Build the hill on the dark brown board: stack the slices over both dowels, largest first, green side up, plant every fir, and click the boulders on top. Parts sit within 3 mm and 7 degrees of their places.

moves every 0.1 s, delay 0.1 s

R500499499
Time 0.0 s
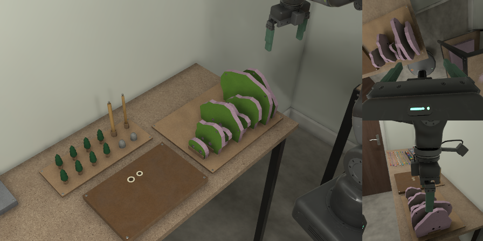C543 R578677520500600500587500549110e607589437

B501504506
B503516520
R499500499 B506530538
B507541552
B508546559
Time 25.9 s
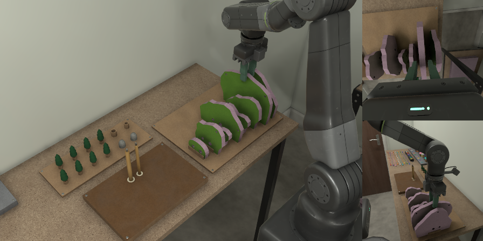C543 R553707518500600499573500569028e571596443

hold
hold
R500499498501500500496
hold
R500499499500500500500
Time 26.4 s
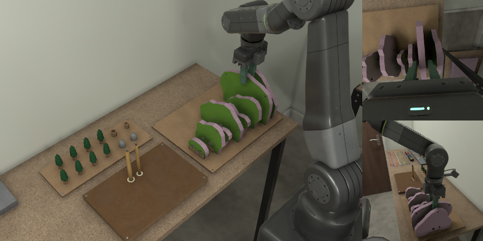C543 R553709517500600500573500569028e571597444

hold
R500499499500500500496
hold
R500499499500500500496
hold
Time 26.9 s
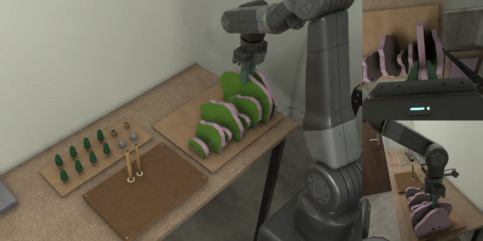C543 R553709518500600500573500569016e571597444

R501499499500500500496
hold
R500499499500500500497
hold
R500500499500500500497
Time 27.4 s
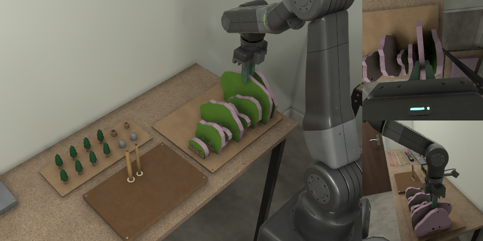C543 R553709518500600500573500569012e571597444

hold
R501500499500500500497
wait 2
R500484499
R500467499
R500454498
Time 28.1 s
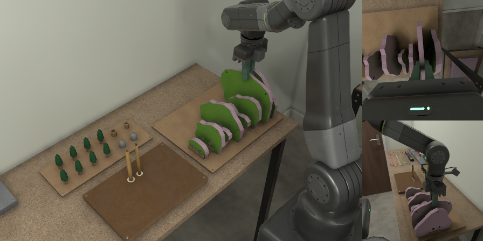C543 R553705518500600499573500569010e571596443

R500449498
R500445499
R499447498501501501500
R491459494504503506500
R483474489508506511500
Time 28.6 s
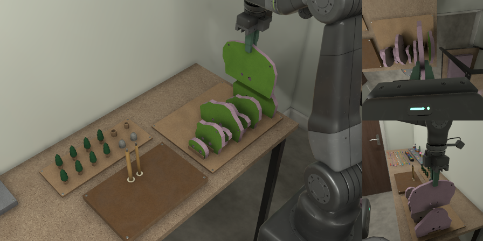C543 R552678517499600501573500568010e576592433

R479487486509507514500
R477494485509508515500
R477497485508509515500
R478498485507509515500
R478498484506509515500
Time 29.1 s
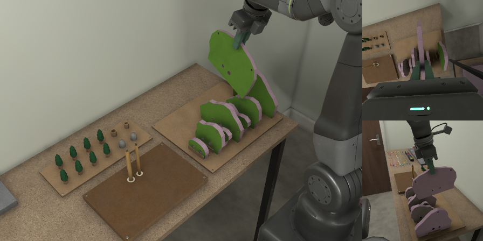C543 R540673510475595519581510557010e583588417

R479498484506509516500
R479498483505509516500
R479499483504509516500
R479499482503509516500
R480499481503509517500
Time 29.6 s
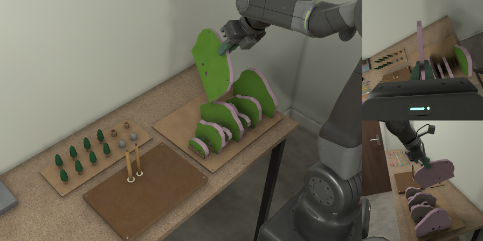C543 R529672502454582534584530545010e589586405

R480500480502509517500
R480500480501509517500
R480500479500508516500
R480501478499508516500
R480502477498508517500
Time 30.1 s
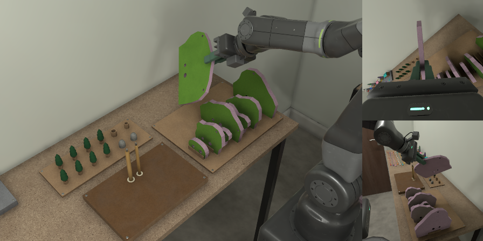C543 R518672491438564545578554532010e596586397

R480503476497508517500
R480503474497508517500
R479503472496507517500
R479504470495507517500
R479506468495507517500
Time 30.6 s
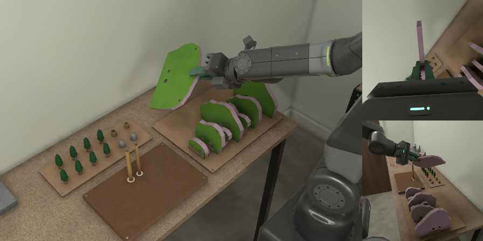C543 R507674478427545552561578517010e599587397

R479507466494507516500
R479508464494506516500
R480510463494506515500
R480511462494506514500
R481512462495506513500
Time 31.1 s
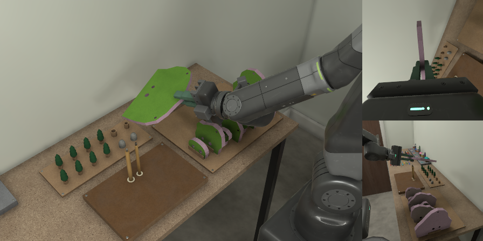C543 R496679459424529558537593502010e593586402

R482513461497505513500
R484514460499506512500
R484515460500506512500
R485516460502507512500
R487518461503507512500
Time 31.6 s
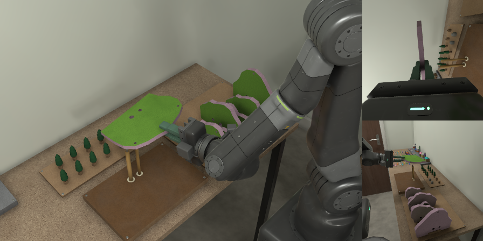C543 R487687438426514566514599495010e566589399

R490524467504506510500
R494528476504504508500
R497527488502502505500
R500521497
R501512501
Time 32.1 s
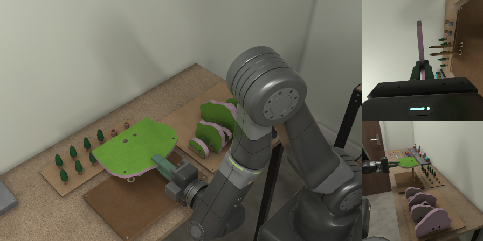C543 R482700424431500572500600500010e534605380

hold
hold
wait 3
R501500502
hold
R501500502
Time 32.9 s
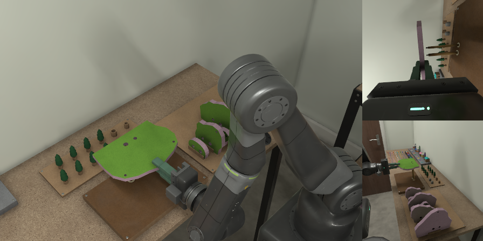C543 R482702425431500572500600500010e530608379

hold
R501499501
hold
R501503501
R501506501
R501508501
R501509501
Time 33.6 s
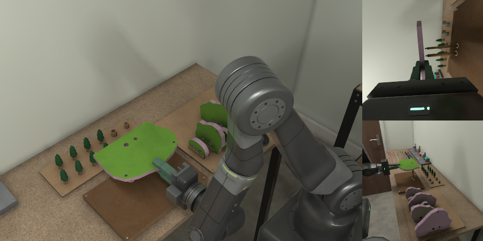C543 R483704425431500572500600500010e528609378

R501511501
R501514500
R501522500
R501529501499500499500
R501535501498500498500
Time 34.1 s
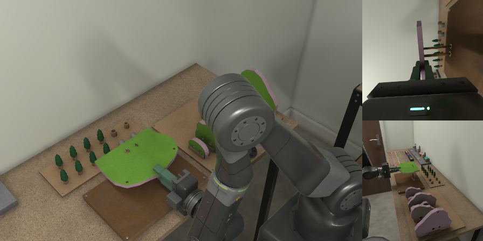C543 R483711425431500572500600500010e520617375

R501535501497500498500
R501529501498500498500
R501520501498500498500
R501511500
hold
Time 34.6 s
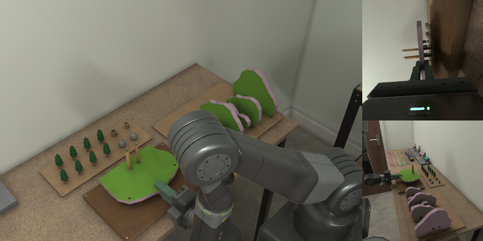C543 R483728425431505572504600496010e508632371

hold
hold
R501499501500500500510
hold
hold
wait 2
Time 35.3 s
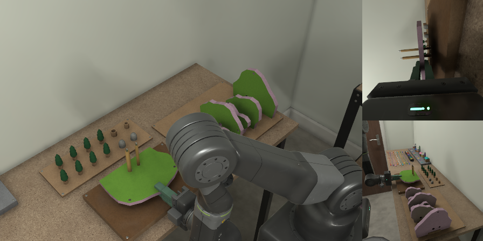C543 R483728425431506572504600496010e508633371

hold
R502500499
R504501497
R508502493
R512503489
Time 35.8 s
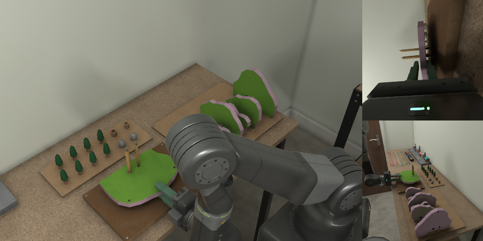C543 R483729425431506572504600496020e508633370

R514503487
R513501487
R510500491
hold
hold
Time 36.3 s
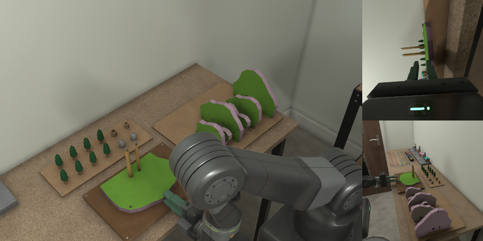C543 R489730418431506572504600496020e510635361

hold
R500484501
R501467500
R502454500
R501448501
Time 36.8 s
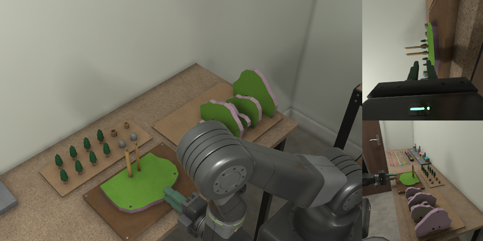C543 R489723418431506572504600496020e515627364

R501445503
R502447506499499498508
R506453514499496494500
R512461525498492491500
R516473534497490489500
